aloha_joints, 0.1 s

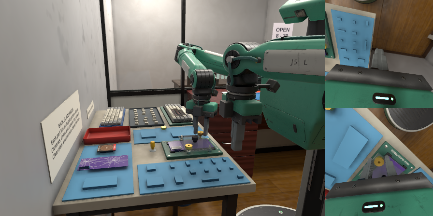R joints 108 28 -103 121 -79 78 -141, 439 -59 46, 0 0 -100, -77 63 0, 30. L joints 124 58 -108 125 110 -89 65, 447 257 137, 1 0 -100, -2 100 0, 0. Torso joints 464. Base. Camera 692 735 377, -12 -95 -27, -99 13 -1
[2.160, 1.016, -1.890, 2.183, 1.916, -1.554, 1.139, 0.00, 1.878, 0.493, -1.806, 2.117, -1.385, 1.360, -2.456, 0.27, 0.464, 0.000, 0.000, 0.000]

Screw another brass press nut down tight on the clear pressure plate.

[2.160, 1.016, -1.890, 2.183, 1.916, -1.555, 1.139, 0.00, 1.870, 0.495, -1.796, 2.117, -1.388, 1.369, -2.541, 0.12, 0.464, 0.000, 0.000, 0.000]
